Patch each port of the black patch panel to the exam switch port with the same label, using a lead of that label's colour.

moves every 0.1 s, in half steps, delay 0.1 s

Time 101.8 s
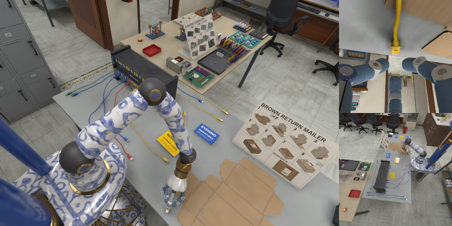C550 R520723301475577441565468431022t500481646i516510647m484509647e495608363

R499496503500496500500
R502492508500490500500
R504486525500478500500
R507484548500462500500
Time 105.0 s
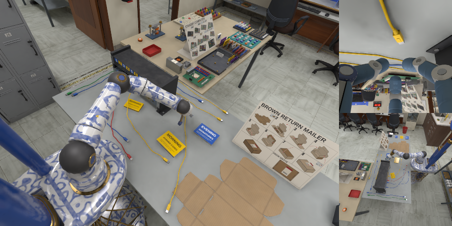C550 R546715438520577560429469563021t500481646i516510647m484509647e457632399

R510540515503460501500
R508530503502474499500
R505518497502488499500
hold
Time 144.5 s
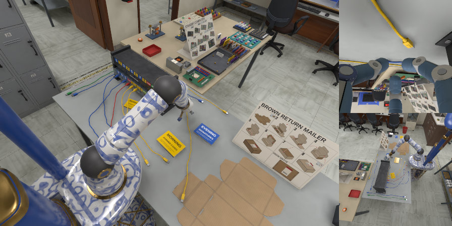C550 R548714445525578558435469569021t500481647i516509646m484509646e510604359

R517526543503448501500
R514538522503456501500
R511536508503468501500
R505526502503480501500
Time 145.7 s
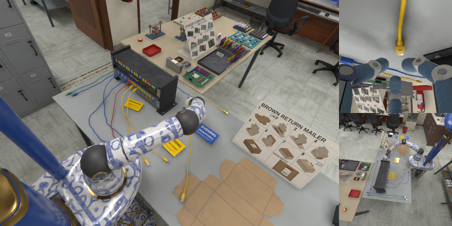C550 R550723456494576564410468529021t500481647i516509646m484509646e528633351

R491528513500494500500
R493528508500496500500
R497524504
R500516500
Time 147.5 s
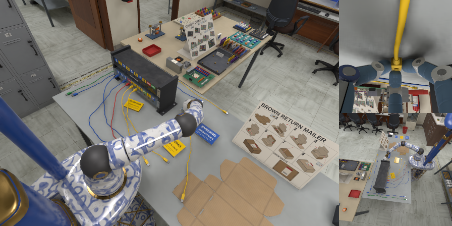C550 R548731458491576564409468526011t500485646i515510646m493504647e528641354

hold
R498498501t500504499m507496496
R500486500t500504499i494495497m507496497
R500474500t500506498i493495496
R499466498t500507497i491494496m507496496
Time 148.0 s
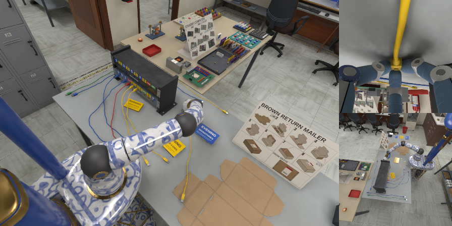C550 R548730459491577564409468526008t500486646i513509646m495503646e528640354

R500464500i490493495m508495495
R500464500t500508496i490493494m509495494
R500474500t500509496i489492494m510494493
R500488500t500510495i488491493m511494492
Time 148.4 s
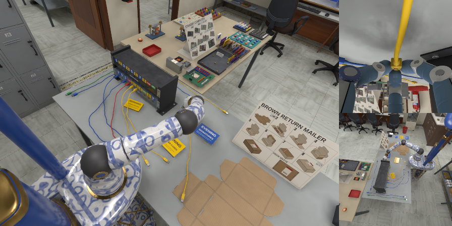C550 R548723458491577564409468526007t500487645i513508645m495502646e528634353

hold
hold
hold
Re493490513
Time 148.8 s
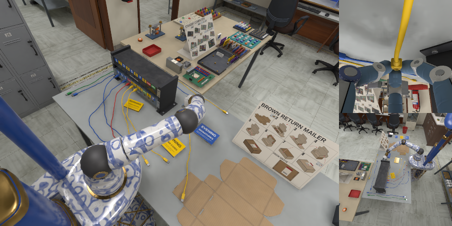C550 R548721459491577564409468526006t500487645i512508645m495502646e527633352

Re486480521
R498498501e482476522
Re480476523
Re480480528
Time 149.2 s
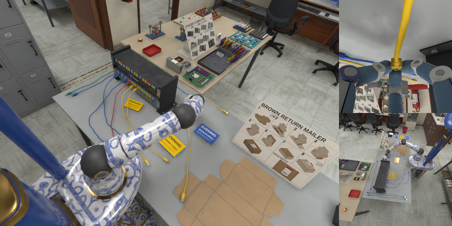C550 R548721459491576564409468526006t500487645i512508645m495502646e525630356

Re478480527
Re476482528
Re476484528
Ri489490493m510493493e474484529
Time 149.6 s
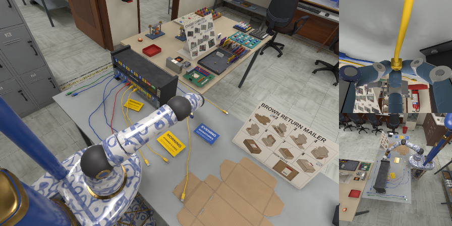C550 R548721458491576564409468526006t500487645i512508645m495502646e520626361

R499486498500506500500
R498470496500514500500
R500446482502522499500
R502424468504526500500
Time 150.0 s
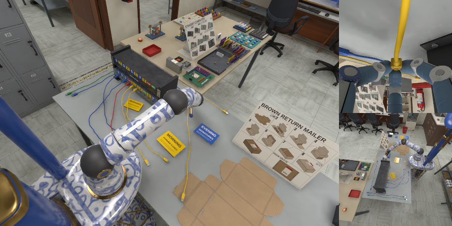C550 R548717458495576564411468532006t500487645i513508645m495502646e516620364

R505408448504526500500
R506402432502524499500t501512494i487489491m512492492e470402437
R505398421502522499500t501514493i485487490m514491490e459402433
R505396417503520501500t501515492i483486488m516490488e451406430
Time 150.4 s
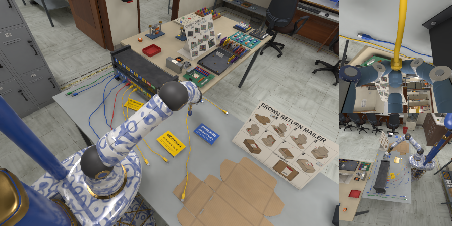C550 R550697446509574566418468548006t500487645i512508645m496502646e513601352

R508398418503520501500e441414436
R507398420502520499500e428420442
R494404427502518499500e420428448
R478412435504516498500e414436454
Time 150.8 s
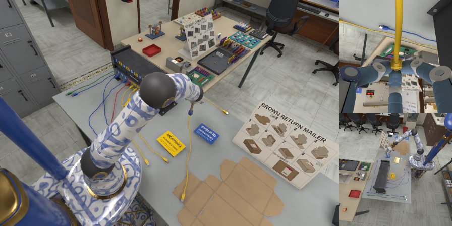C550 R551675428520573566427467559005t500487645i512508645m496502646e500582337

R449422452506516499500
R420432466508514498500
R397440478507512496500
R383448485507512496500
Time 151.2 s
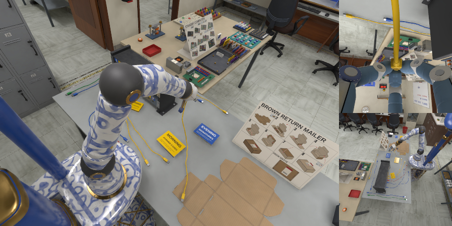C550 R539658418530569566433465566005t500487645i512508645m496502646e480569327

R376452489510512497500
R377458491509510495500
R386480506504510498500
R398506520499510503500t501515491m515490489
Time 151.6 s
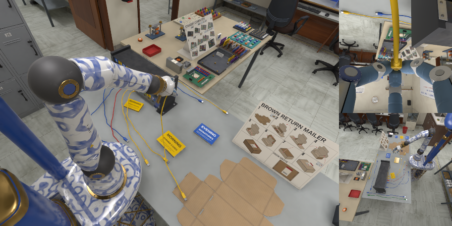C550 R513648415539564567439464570005t500487645i512508645m496502646e449564321

R414534534496508504500e513498500
R424554545494508505500
R429568554494508505500t501511494i489489492m508494494
R425580560494508505500t501511494
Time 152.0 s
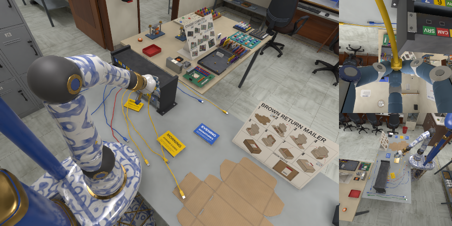C550 R495657423542567561445465576005t500487645i512508645m496502646e448564322

R422584562496510504500t501511494m507494494e632540615
R421584560498510501500t501511494
R420584558502510499500t501512494i488488492m509493494
R423584557502510499500t501513493i486487490m511492492
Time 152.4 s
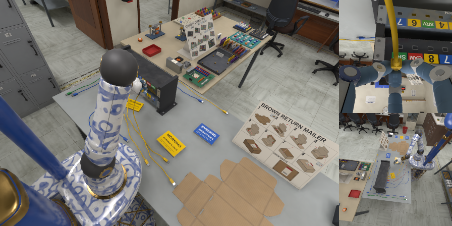C550 R478675436545570556451466581006t500487645i513508645m495502645e475572345

R423584557502508499500t501512494i488488492m509494494
R423584557502508499500t501514493i486487490m511492492
R432582557502508499500t501515492i484486489m513491490e471594602
R450578557500506500500t501516491i483485488m514491489e472590582
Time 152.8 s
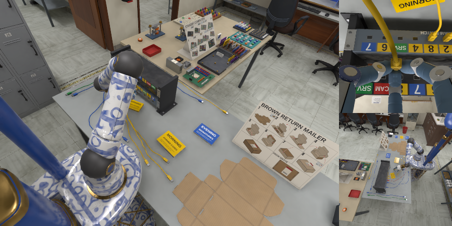C550 R461694448549569553457466584005t500487645i513508645m496502646e475591374

R478572554500504500500t501516491e479578560
R507562550t501516491m513491490e494564541
R528550546
R536534540
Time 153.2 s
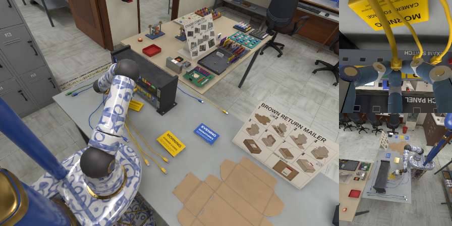C550 R457709459551568552459467585005t500487645i512508645m496502645e470608389

R533520530
R523508520
R514500511t501514492i486487490m509493493
Rt501512494i489488493m506495496
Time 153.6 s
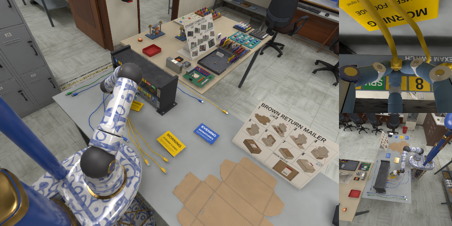C550 R463714465551569552459466585005t500487645i512508645m496502645e472614391

Rt501512494
Rt501512494i489488492
Rt501512494
R502500504502500499500
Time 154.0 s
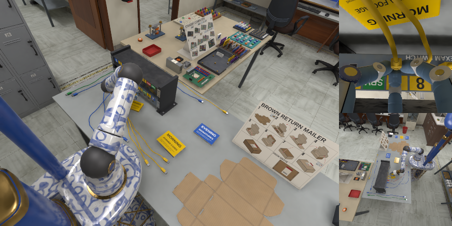C550 R463713466551569552459466585006t500487645i513508646m496502646e472614391

R506500508503500501500
R511502512503500501500t501512494m506495496
R514502515503498501500t501512494
R512502514t501512494
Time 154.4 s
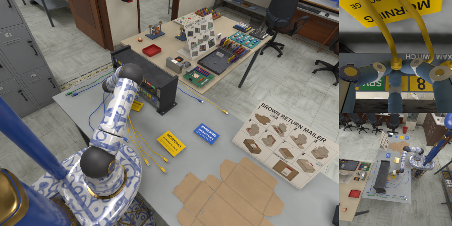C550 R465714468551568553459464584006t500487645i513508645m495502646e473615391

R510500511t501512493
R509500509502500499500
R509500509t501513493i487487491m506495495
R509500509t501515492i485486489m508494494
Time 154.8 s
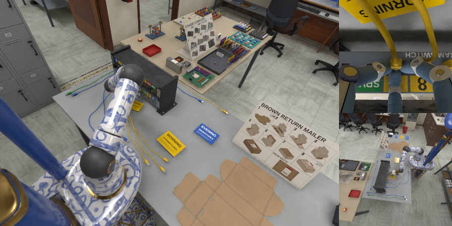C550 R466714470550567554458464583005t500487645i513507645m496501646e474615391

Rt501516491i483485488m510493492
Rt501517490i482485487m511493492
Rt501516491
Rt501516491
R504502503t501508496i491492494m505496496
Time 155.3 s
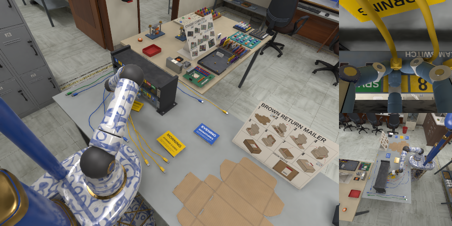C550 R467714470550567554458464583005t500487645i513507645m496501645e474615391

R502502499t500501500i499500500m499500500
R499500498t500499500i501500500
R498500496t500498500i501500500m499501500
R495500494i502500500m498501500
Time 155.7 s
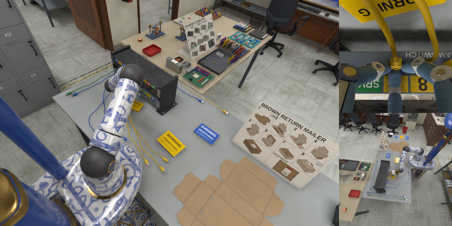C550 R467714470550567554458464583008t500485645i514509646m495502645e474615391

R488500486t500498500m498501500
R485500483e500500500
R484502486
R488502490i499500500
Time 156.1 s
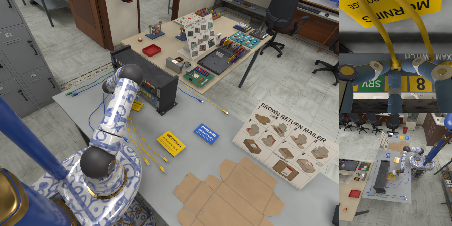C550 R464714467550567555458464583012t500483645i516509646m493503645e473615391

Rm494504500
Rt500500501m491506501
Rt500499501i500500501
hold
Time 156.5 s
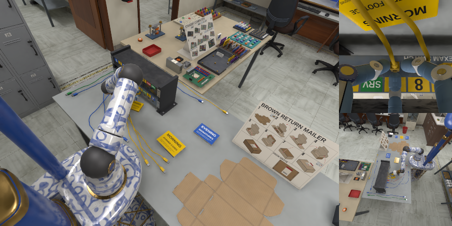C550 R463714466550567555458464583016t500483646i515509646m488506646e473615391

R500500500t500504501i497498501m503499501
Ri496498500m504498500
Rt500505500i495497500m504498500
Rt500506500i495497500m505497500
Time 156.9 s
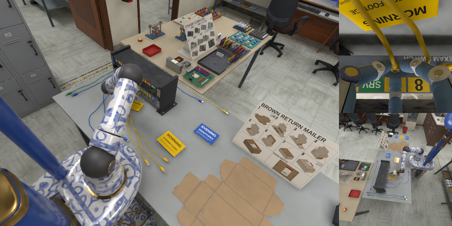C550 R463714466550567554458464583012t500486647i513507647m488507647e473615391

Rt500501500i495497500m504498500
Ri495497500m504498500
Rt500499499i499500499m505497500
Ri500500499m505497500
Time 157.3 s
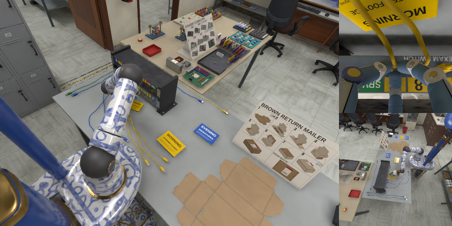C550 R463714466550567554458464583006t500486648i510505648m492505647e473615391

Rt500508497i491495495m507496496
Rt500508497i489494495
R503502501
R505500506
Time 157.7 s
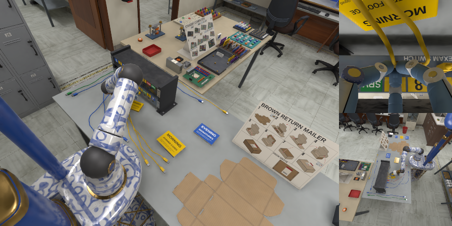C550 R463714466550567555458464583001t500489647i508504647m495503646e473615391

R510500511
R514502515
R518502518t500506497
R519502520
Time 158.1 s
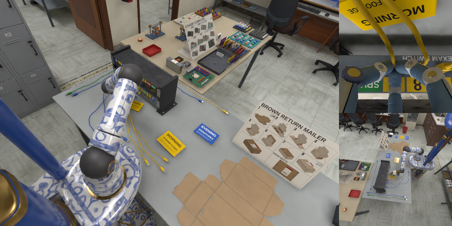C550 R463714467550568554458464583001t500488647i509503647m496501645e473615391

R519504520
R516504514
hold
hold
R511504508t500506498i492498496m502500499
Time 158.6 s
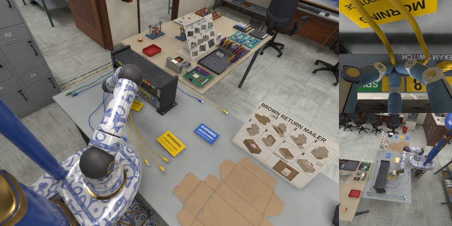C550 R463714468550568554458464583001t500487647i509503647m496501644e473615391

R506502504t500501499i498501498m496503501
R495500491t500495500i505505500m490507502
R483494480t500493500i508506500m488508502
R470484468500496500500i509505501
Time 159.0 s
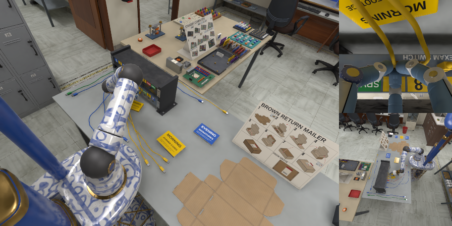C550 R463714467550567554459464583004t500487646i509505646m493504645e473615391

R463472458500494500500i505503500e495470487
R463460454498492501500e498458479
R466450450498488501500m499500500e500446469
R488448441498486501500e511436456
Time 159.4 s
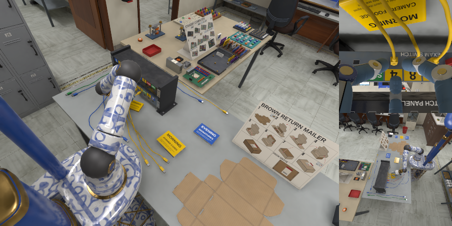C550 R456708459548567556455464582022t500481646i516509646m484510646e471608388

R518450435498484501500e527430442
R553454428498482501500e543424422
R579456422496480502500e551420400
R595456418491480505500e545416376
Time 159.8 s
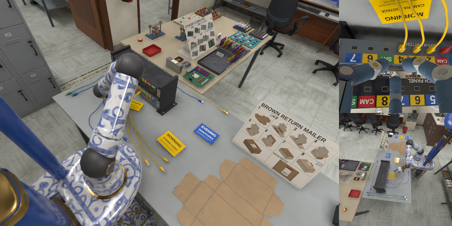C550 R459698445540568562445464575022t500481646i517509646m484509646e477593375

R599456416485480505500e524414362
R595458418481482507500e493422362
R594460421479482508500
R594460424485480505500
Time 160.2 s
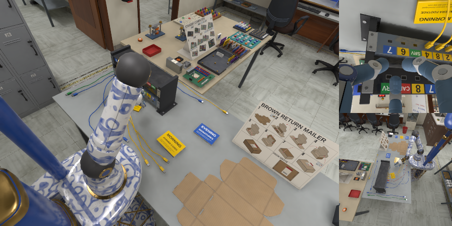C550 R479688428528575560436468570022t500481646i517509646m484509646e482575347

R591458427493480504500
R578460442500482500500
R562462468507482496500
R537458515513482495500
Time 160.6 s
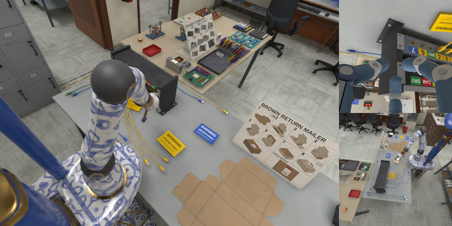C550 R496680413517579559427470561022t500481646i517509646m484509646e476567325

R514450558518480495500
R494448590514480497500
R486448606507482501500
R481448613503482501500
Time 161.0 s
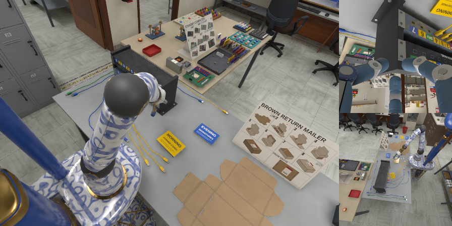C550 R500669423509572569418466547022t500481646i517509646m484509646e484570321

R479450609502482499500
R480452602500482500500
R484456593500484500500
R489466571500488500500
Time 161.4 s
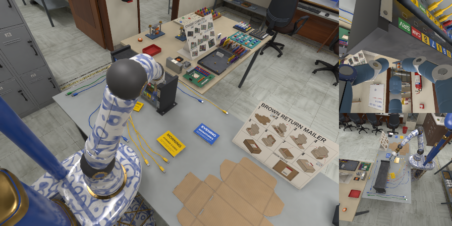C550 R495659447499572569413466535022t500481646i517509646m484509646e482571335

R492478547500494500500
R496488522502498499500
R497496508
hold
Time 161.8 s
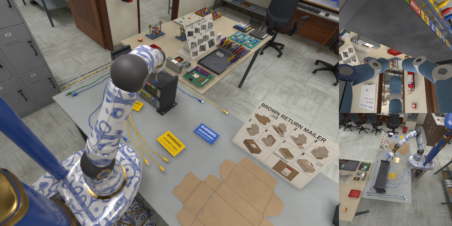C550 R493654458495572569411466529022t500481646i517509646m484509646e482573343

hold
hold
B502499500
B507497500
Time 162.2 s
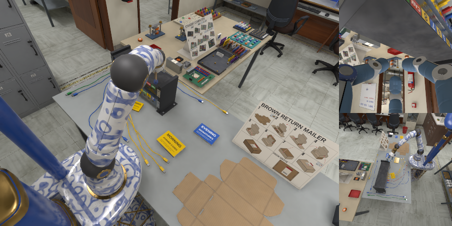C550 R493654459495572569411466529022t500481646i517509646m484509646e482573343

B514494500
B521492500
B527490500
B531488500
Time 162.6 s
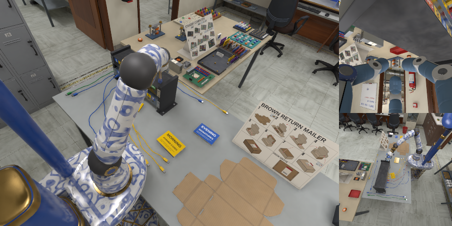C550 R500653462495572569411466529022t500481646i517509646m484509646e487573345

B535486499
B539484499
B541483500
B543483500
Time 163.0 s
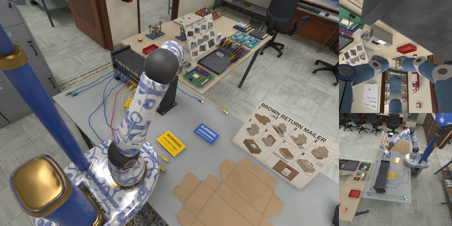C550 R516654469496572569411466530022t500481646i517509646m484509646e502573352

B543483500
B543483499
B541483499
B538485500
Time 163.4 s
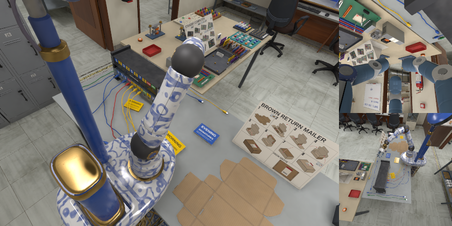C550 R535654478496572569411466530022t500481646i517509646m484509646e520573361

B535486500
B529488500
B525490500
B519493500
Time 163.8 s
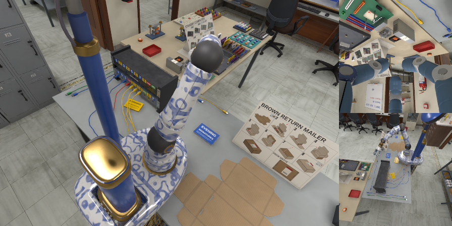C550 R549654484495572569411466530022t500481646i517509646m484509646e535573368

B512495499
B505498500
hold
hold
